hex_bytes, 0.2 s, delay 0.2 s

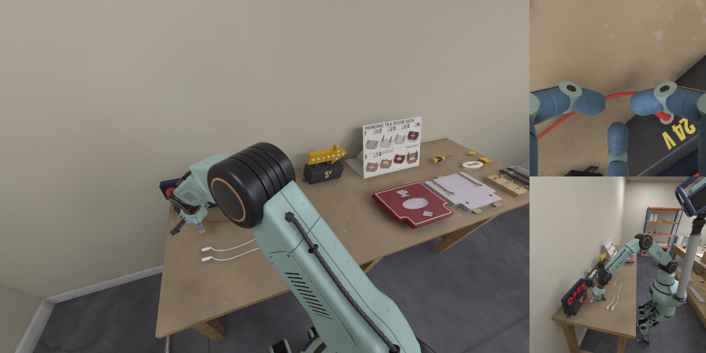R -280 637 425, -17 95 27, -49 -32 81, 24, tips 0 -20 133, 17 10 133, -17 10 133. Base. Camera 709, 0 67 74, 100 0 0

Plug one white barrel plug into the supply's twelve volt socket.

81477A7D27F688B655D61800800800800800800800800800800800800
